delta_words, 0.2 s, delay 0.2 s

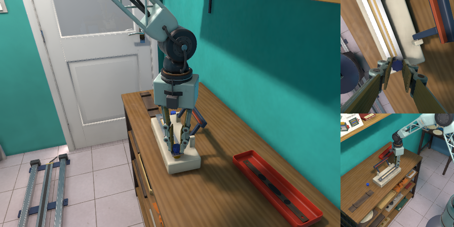R 13 506 637, 0 100 0, 97 0 -25, 27. Camera 613, -1 52 85, 100 2 0

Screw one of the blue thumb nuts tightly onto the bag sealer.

R right 0 cw 37 close 27
